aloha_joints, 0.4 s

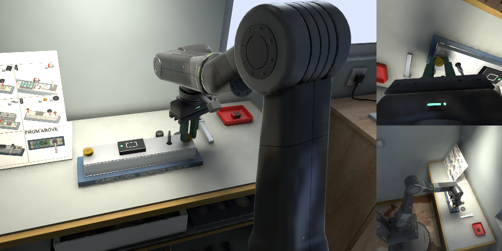R joints -9 30 78 0 72 166, 562 16 88, 0 0 -100, -40 92 0, 23. Torso joints 333. Base. Camera -51 255 587, 76 -29 -58, -31 -95 7
[-0.162, 0.521, 1.366, 0.001, 1.255, 2.896, 0.21, 0.333, 0.000, 0.000, 0.000]

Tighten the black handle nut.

[-0.162, 0.522, 1.366, 0.001, 1.255, 2.895, 0.30, 0.333, 0.000, 0.000, 0.000]
